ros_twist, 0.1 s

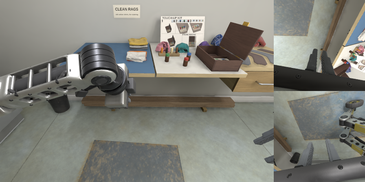R 311 -313 171, 17 27 -95, -98 1 -17, 33. L 477 33 205, 58 -18 -80, 81 0 59, 12. Base. Head 0 35. Camera 127 0 473, 82 0 -57, 0 -100 0

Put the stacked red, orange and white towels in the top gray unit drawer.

right_twist: {linear: {x: 0.000, y: 0.000, z: 0.000}, angular: {x: 0.00, y: 0.00, z: 0.00}}
right_gripper: {position: 0.033}
left_twist: {linear: {x: 0.000, y: 0.000, z: 0.000}, angular: {x: 0.00, y: 0.00, z: 0.00}}
left_gripper: {position: 0.012}
cmd_vel: {linear: {x: 0.166, y: 0.000}, angular: {z: 0.00}}
head: {pan: 0.00, tilt: 0.00}
